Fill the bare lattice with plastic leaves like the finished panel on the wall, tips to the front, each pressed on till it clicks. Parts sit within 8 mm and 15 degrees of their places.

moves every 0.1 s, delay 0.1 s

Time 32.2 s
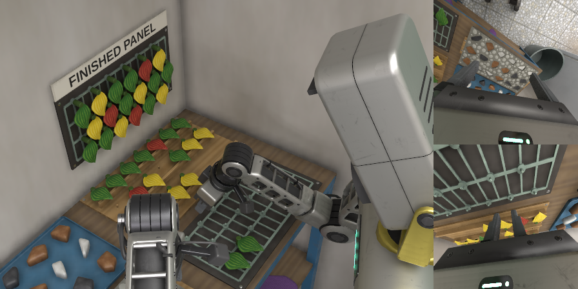C542 R485744477465591523443499418024e563734455 L477685366500600500477500403110e486645296

R465497536501499500500
R470498531
R476498525
R484499517501500500500
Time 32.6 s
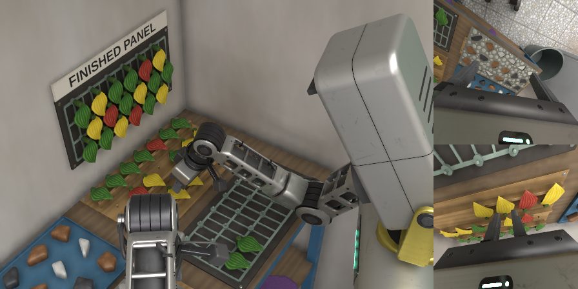C542 R472743490465591523444499417024e552728461 L477685366500600500477500403110e486645296

R490499511
R495500505
hold
hold
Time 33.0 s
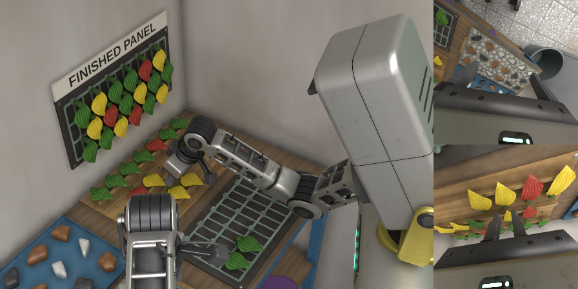C542 R469743493465591524444500417024e550726462 L477685366500600500477500403110e486645296

R500500500
R500501500
R498505501
R497509502
R494515503
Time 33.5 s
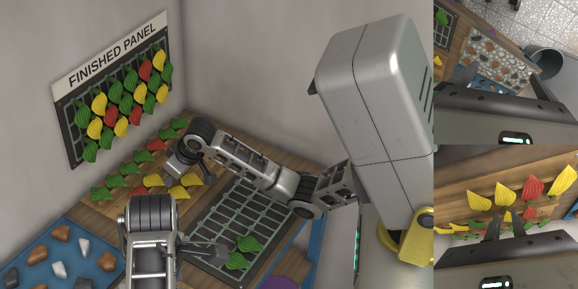C542 R468745493465591524444500417024e550726462 L477685366500600500477500403110e486645296

R493520505
R493519505
R494515504500500500496
R495510502
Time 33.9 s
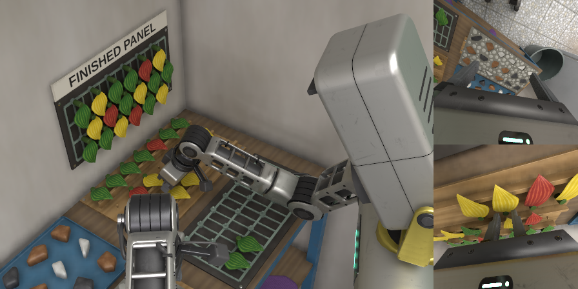C542 R465752496465591524444500417020e549726461 L477685366500600500477500403110e486645296

R497507501500500500496
hold
R500501500500500500496
hold
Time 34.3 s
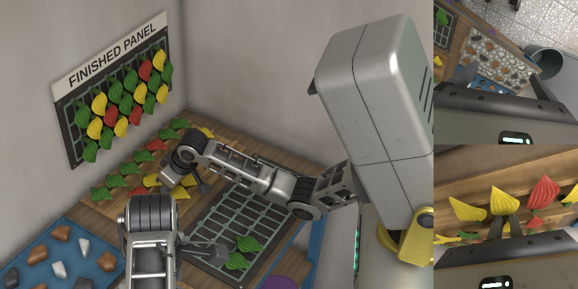C542 R465754496465591524444500417013e549726461 L477685366500600500477500403110e486645296

R500500500500500500497
hold
R500500500500500500497
R500500500500500500497
R500500500500500500497
hold
R500499500500500500497
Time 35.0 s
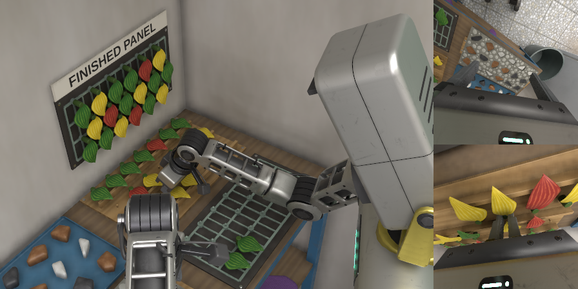C542 R465754496465591524444500417010e549726461 L477685366500600500477500403110e486645296

R500495500
R500491499
R503488498
R507485495
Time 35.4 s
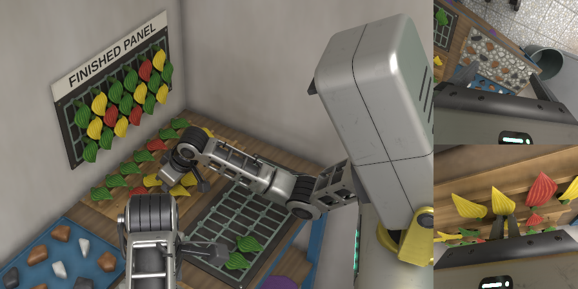C542 R465751495465591524444500417010e549726462 L477685366500600500477500403110e486645296

R517481489
R527479484
R536486480
R543495476499500500500
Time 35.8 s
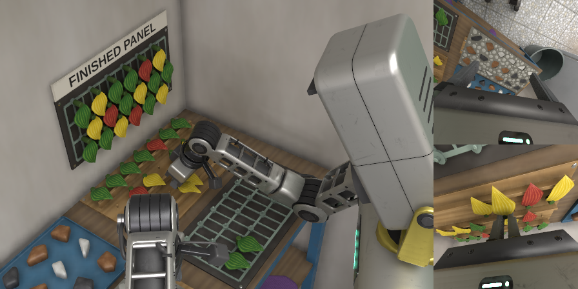C542 R475743489465591524444500417010e556729461 L477685366500600500477500403110e486645296

R546502474499501500500
R546504475499501500500
R545504474
R545504474499501500500
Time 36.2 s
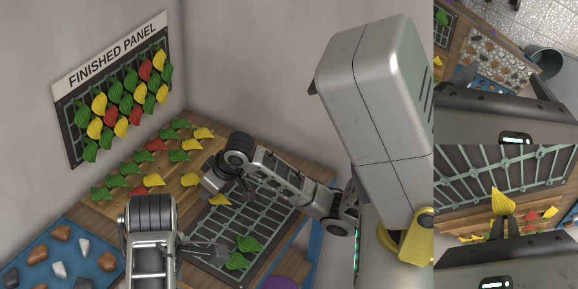C542 R495744478464591523443499417010e573735455 L477685366500600500477500403110e486645296

R544504476
R542505477
R535507481499501500500
R526509486
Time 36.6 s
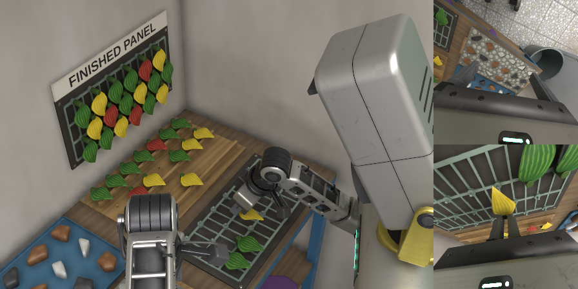C542 R512746468464591523442498418010e591737447 L477685366500600500477500403110e486645296

R515510492
R506510496
R502507499
hold
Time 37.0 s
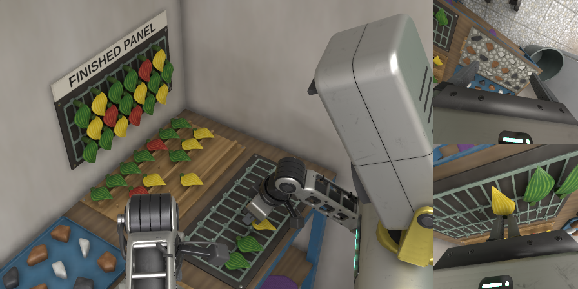C542 R516750466464591523442498419010e597736444 L477685366500600500477500403110e486645296

R500501500
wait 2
R500501499
R500502499
R500505499
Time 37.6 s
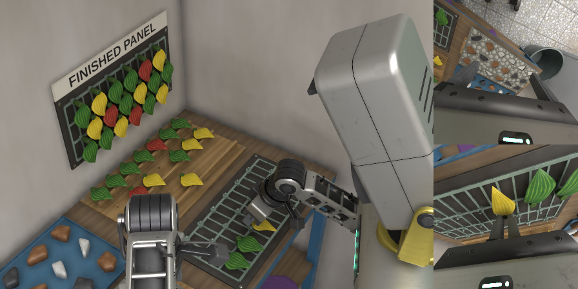C542 R516750466464591523442498418010e598736443 L477685366500600500477500403110e486645296

R500506500
R500504500
hold
hold
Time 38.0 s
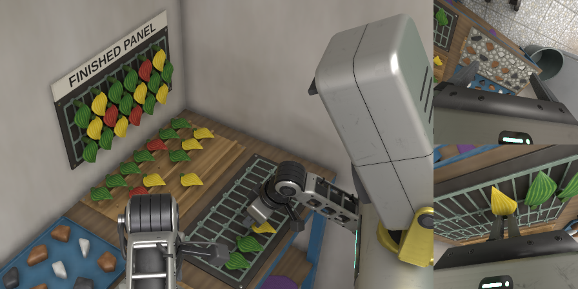C542 R516752465464591523442498419011e599736443 L477685366500600500477500403110e486645296

R500500500500500500506
R500500500500500500492
R500504500
R500509500
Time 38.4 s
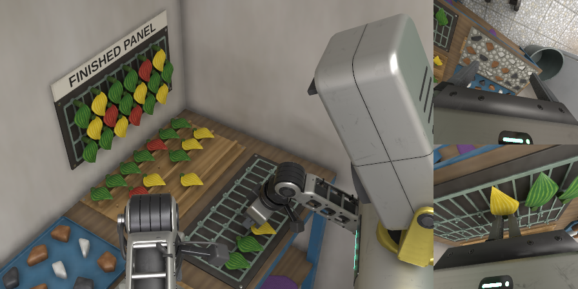C542 R516752465464591523442498419012e599736443 L477685366500600500477500403110e486645296

R500510500
R501511500
R501506500
R501500500
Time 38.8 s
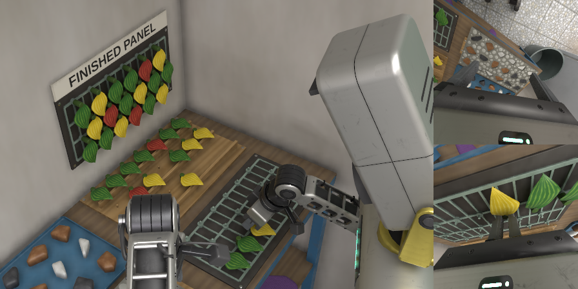C542 R516753465463590524442498419012e600735442 L477685366500600500477500403110e486645296

R501498500
hold
hold
hold
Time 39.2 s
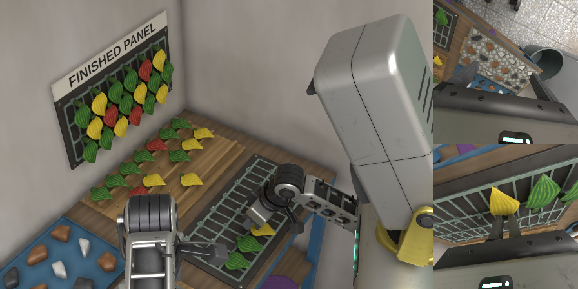C542 R516753465464591523442498418012e599736443 L477685366500600500477500403110e486645296

R501498500499500500512
hold
hold
hold
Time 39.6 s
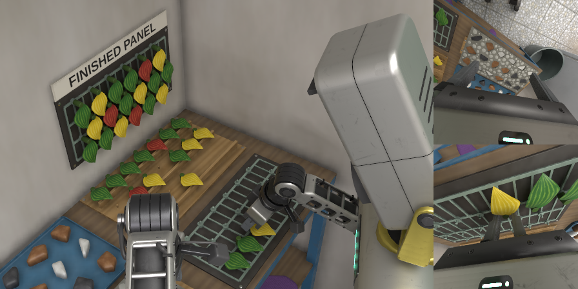C542 R516753465464591522442497419024e599736443 L477685366500600500477500403110e486645296

R499499500
R495494503
R489488506
R476484510
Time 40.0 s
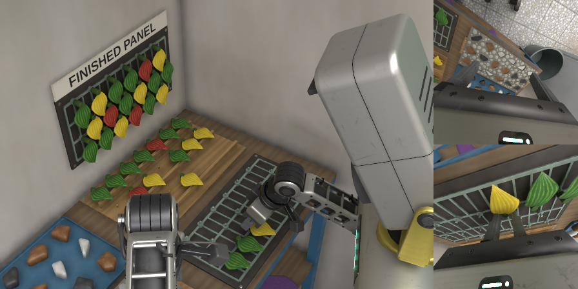C542 R515751466464591522442497419024e595736444 L477685366500600500477500403110e486645296

R464483514
R454487515501499500500
R448493514
R446496513
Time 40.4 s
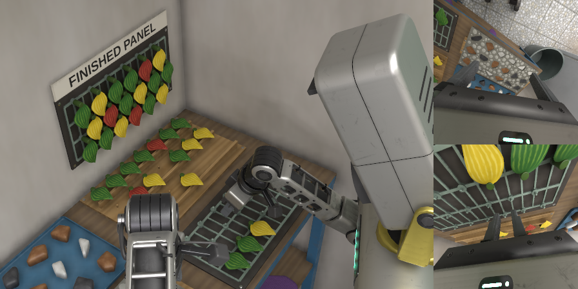C542 R498745472464591522443498418024e573736452 L477685366500600500477500403110e486645296

R446496513501500500500
R447497512501499499500
R449498512
R457498510
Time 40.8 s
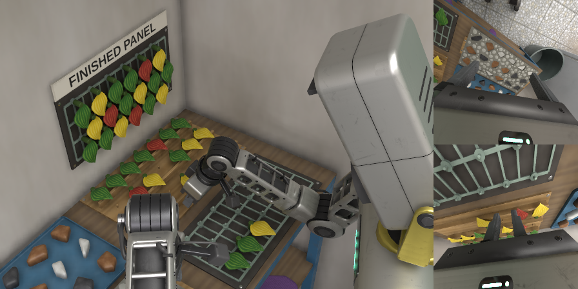C542 R476743478466591523443499418024e553730456 L477685366500600500477500403110e486645296

R465498508501499501500
R475499505
R484500503
R493500502
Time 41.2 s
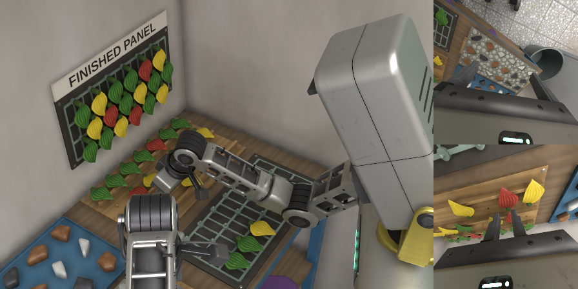C542 R462743481465591523444500417024e544726456 L477685366500600500477500403110e486645296

hold
R500500500500500500500
hold
R500501500
R498504501
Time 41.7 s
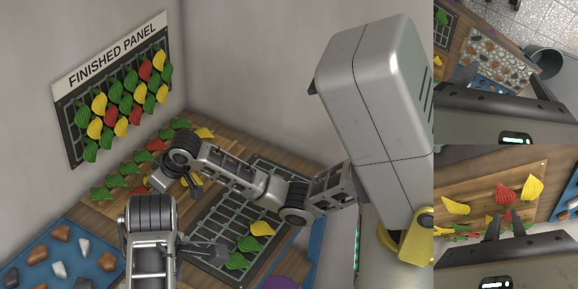C542 R461743481465591523444500417024e543725456 L477685366500600500477500403110e486645296

R496509502
R494515503
R493520504
R493520505
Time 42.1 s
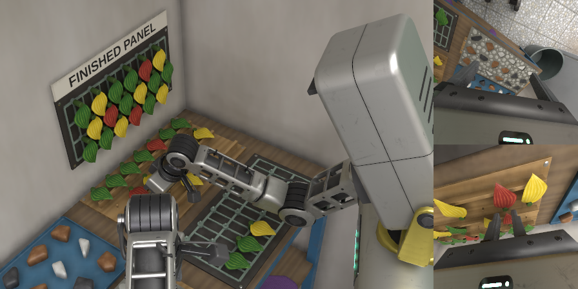C542 R459749483465591523444500417024e543726456 L477685366500600500477500403110e486645296

R494516504500500500496
R496510503
R498506501501500500496
R499503501
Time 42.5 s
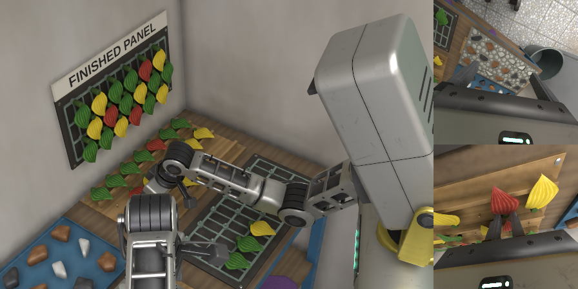C542 R457754484465591524444500417016e543725456 L477685366500600500477500403110e486645296

R499501500500500500496
R500500500
R500500500500500500497
hold
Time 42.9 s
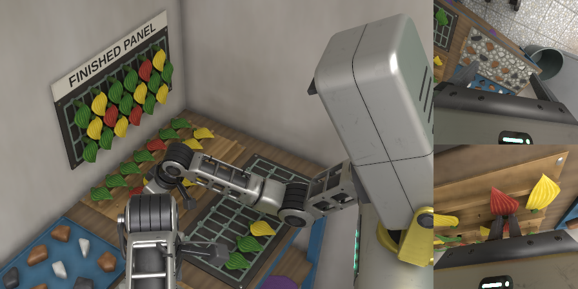C542 R457754484465591524444501417012e543725456 L477685366500600500477500403110e486645296

R500500500500500500497
R500500500500500500497
hold
R500500500500500500497
R500499500
R500495500
R500491499
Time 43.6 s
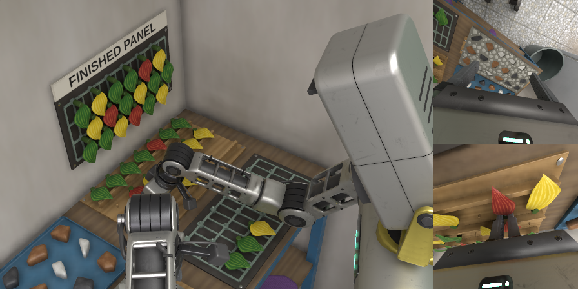C542 R457753484466591524444501417010e543725456 L477685366500600500477500403110e486645296

R503488498
R507486495
R517481493
R528479492500500500497
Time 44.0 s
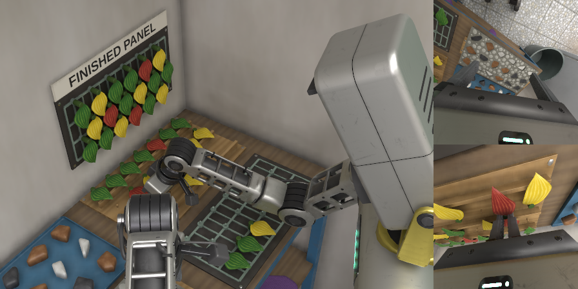C542 R460747482465591524444500417010e544726456 L477685366500600500477500403110e486645296

R539486493499500500506
R546495495
R550501497
R551503498500501500500
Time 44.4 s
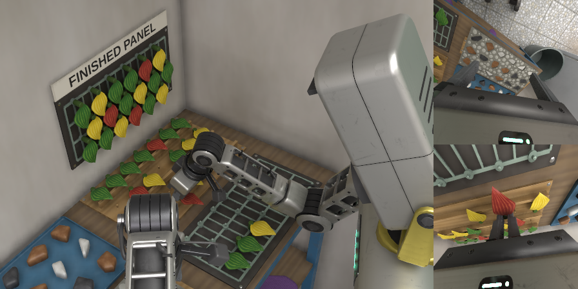C542 R479743480465591523444500417010e558732456 L477685366500600500477500403110e486645296

R551503498499501500500
R551504498499501500500
R551504498499501500500
R551504498
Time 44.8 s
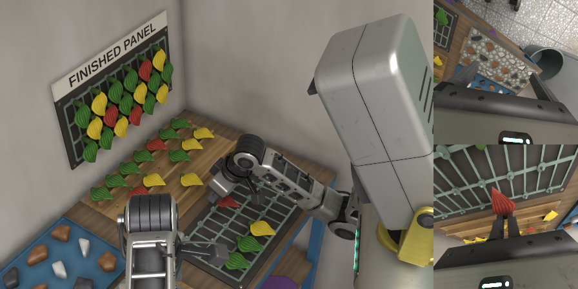C542 R500744479464591523443498418010e578736454 L477685366500600500477500403110e486645296

R549503498499501500500
R545504498
R537506499
R528508499500500500500
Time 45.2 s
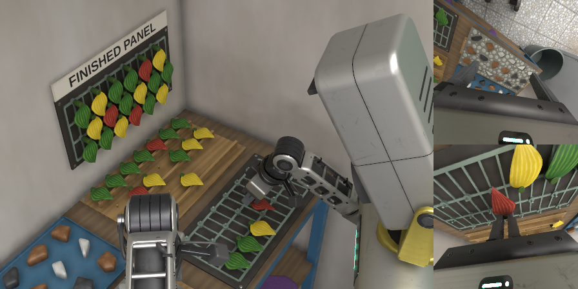C542 R519746478464591522442497418010e598735448 L477685366500600500477500403110e486645296

R516510499
R507510500
R502507501
R500503500
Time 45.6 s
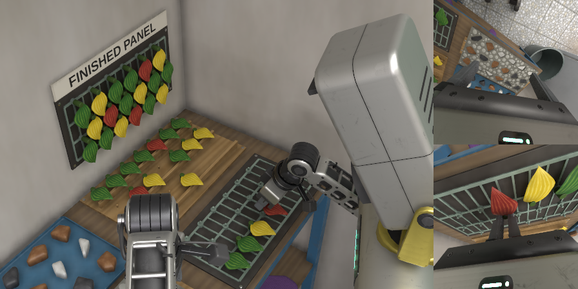C542 R524750477464591522442497418011e604734444 L477685366500600500477500403110e486645296

R500501500500500500506
R500500500
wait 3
R500500499
R500502498
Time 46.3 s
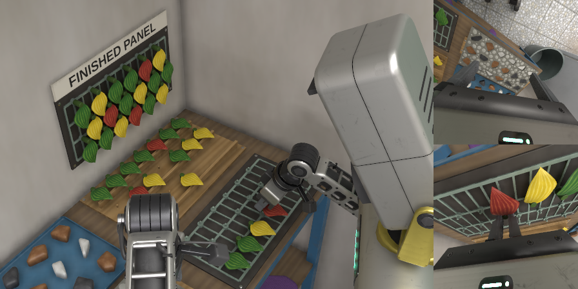C542 R524750477464591522442497418012e604734444 L477685366500600500477500403110e486645296

R500505499
R500506500
R500504500
hold
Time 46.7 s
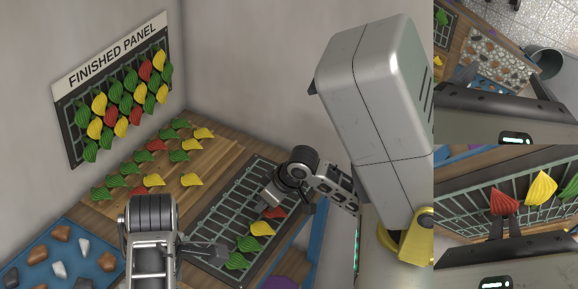C542 R524752477464591522442497418012e605734443 L477685366500600500477500403110e486645296

hold
hold
R500505500500500500492
R500509500
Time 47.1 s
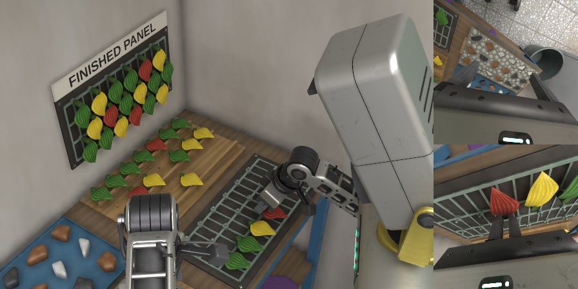C542 R524753477464591522442497418012e605733443 L477685366500600500477500403110e486645296

R500511500
R500511500
R500505500
R500499500
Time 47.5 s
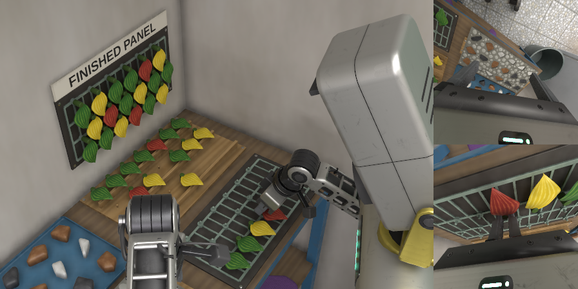C542 R524753477463590523442498418012e606733442 L477685366500600500477500403110e486645296

R500498500
hold
hold
hold
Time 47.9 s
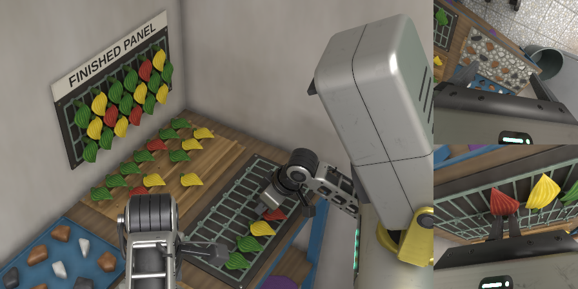C542 R524753477464591523442498418012e605734443 L477685366500600500477500403110e486645296

R500498500499501501512
hold
hold
hold
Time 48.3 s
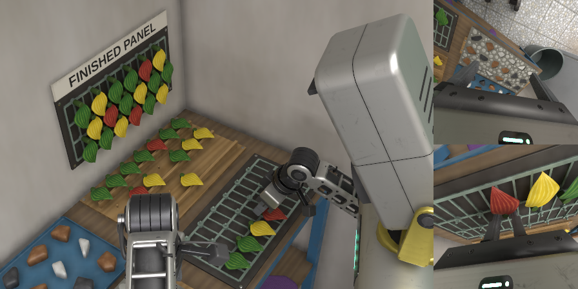C542 R524752477464590522442497419024e605734443 L477685366500600500477500403110e486645296

R499499500
R496495502
R491489506
R482485514
R473483522
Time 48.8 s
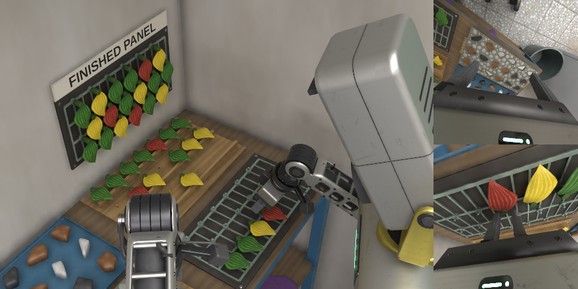C542 R521749479464590522442496419024e599735448 L477685366500600500477500403110e486645296

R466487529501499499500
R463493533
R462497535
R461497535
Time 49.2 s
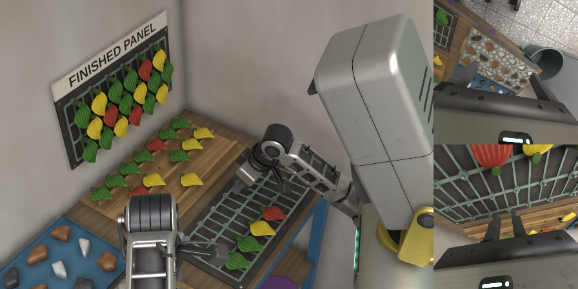C542 R506745492464591523442498418024e581733460 L477685366500600500477500403110e486645296

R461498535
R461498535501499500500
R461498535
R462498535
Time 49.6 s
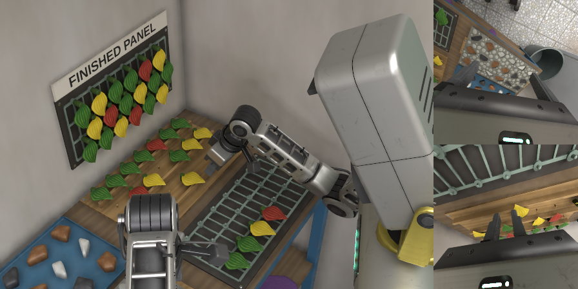C542 R490744507465591522443498418024e565727470 L477685366500600500477500403110e486645296

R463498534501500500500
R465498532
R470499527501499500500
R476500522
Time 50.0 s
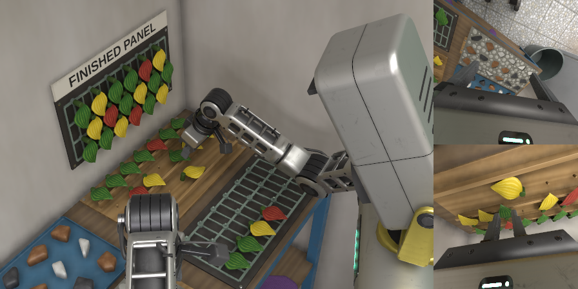C542 R475743521465591523443499418024e551717476 L477685366500600500477500403110e486645296

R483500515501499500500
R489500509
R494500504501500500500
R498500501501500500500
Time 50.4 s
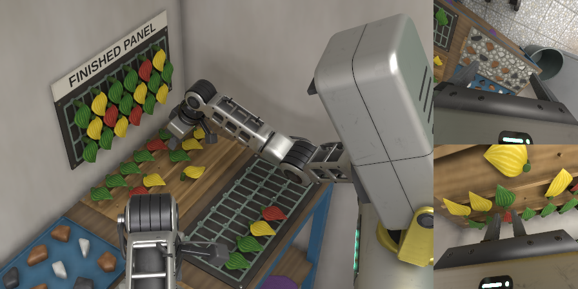C542 R468743527465591523444500417024e546713477 L477685366500600500477500403110e486645296

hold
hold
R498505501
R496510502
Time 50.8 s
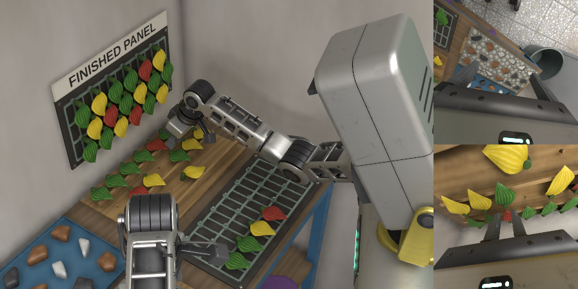C542 R468743527465591524444500417024e545713477 L477685366500600500477500403110e486645296

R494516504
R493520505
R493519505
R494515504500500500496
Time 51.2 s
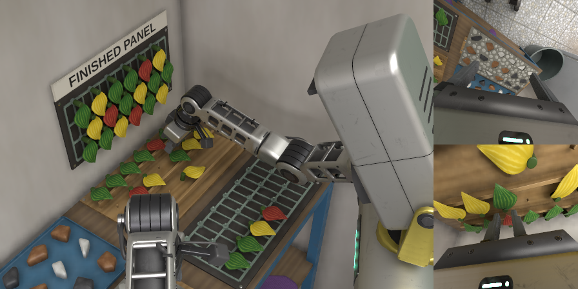C542 R465750529465591524444500417024e543712476 L477685366500600500477500403110e486645296

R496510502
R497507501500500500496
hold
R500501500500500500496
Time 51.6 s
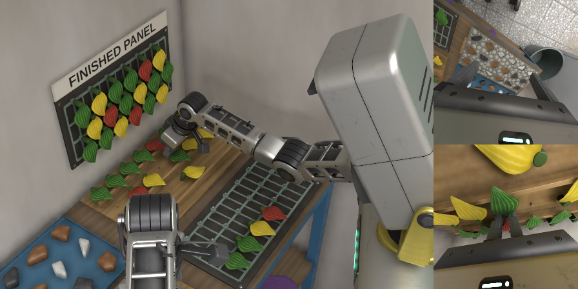C542 R464754530466591523444500417016e542711476 L477685366500600500477500403110e486645296

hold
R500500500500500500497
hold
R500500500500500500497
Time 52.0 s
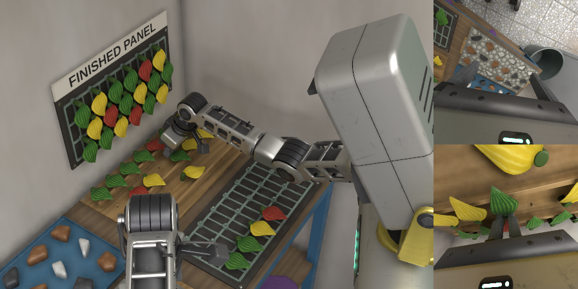C542 R464754530466591524444500417011e542711476 L477685366500600500477500403110e486645296

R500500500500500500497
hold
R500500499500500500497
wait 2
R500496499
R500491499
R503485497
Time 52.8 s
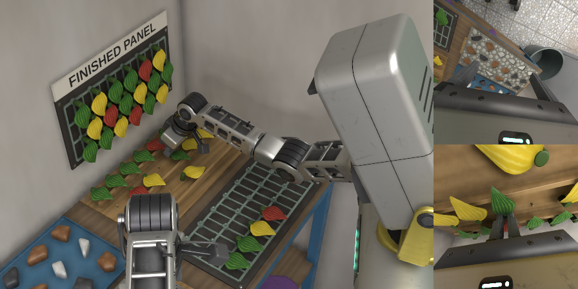C542 R464753530466591524444500417010e542711476 L477685366500600500477500403110e486645296

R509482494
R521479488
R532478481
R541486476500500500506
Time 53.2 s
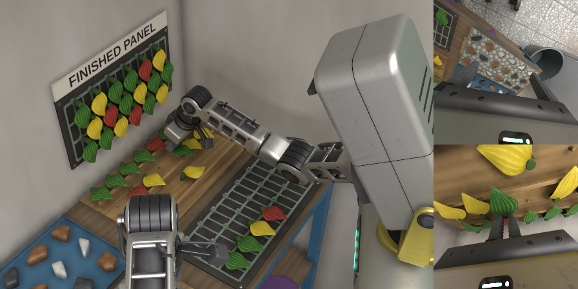C542 R470745526465591524444500417012e550716476 L477685366500600500477500403110e486645296

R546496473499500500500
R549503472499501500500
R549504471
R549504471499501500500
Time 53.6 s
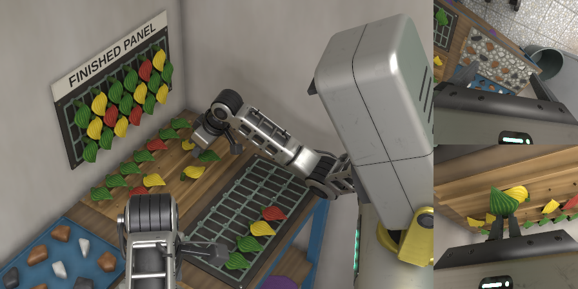C542 R489743514465590524444500417012e569726472 L477685366500600500477500403110e486645296

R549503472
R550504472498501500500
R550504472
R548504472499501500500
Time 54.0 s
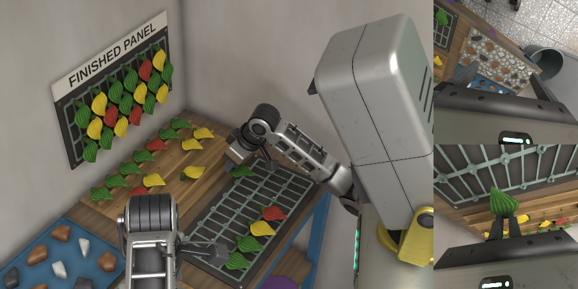C542 R510744502464591523443498418012e589732462 L477685366500600500477500403110e486645296

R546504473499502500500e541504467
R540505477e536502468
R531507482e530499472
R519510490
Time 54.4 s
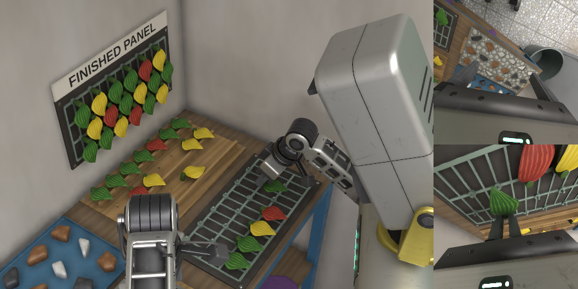C542 R528746491464591523441497419012e605732449 L477685366500600500477500403110e486645296

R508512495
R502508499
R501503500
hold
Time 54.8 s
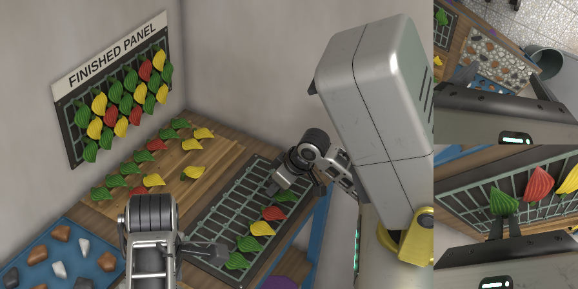C542 R531749489465591522441497419012e608732446 L477685366500600500477500403110e486645296

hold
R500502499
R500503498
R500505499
